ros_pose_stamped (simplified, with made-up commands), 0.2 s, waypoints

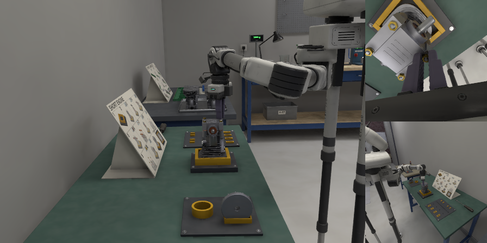R 585 -5 1007, 1 0 -100, -50 -87 -1, 9. Base. Camera 666 1247 1290, 5 -97 -23, -100 -4 -4
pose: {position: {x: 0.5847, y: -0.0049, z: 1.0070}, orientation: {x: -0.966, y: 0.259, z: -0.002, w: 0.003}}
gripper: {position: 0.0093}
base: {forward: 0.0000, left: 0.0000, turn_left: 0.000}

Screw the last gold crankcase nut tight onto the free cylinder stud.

pose: {position: {x: 0.5845, y: -0.0048, z: 1.0065}, orientation: {x: -0.913, y: 0.407, z: -0.002, w: 0.003}}
gripper: {position: 0.0163}
base: {forward: 0.0002, left: 0.0005, turn_left: 0.000}
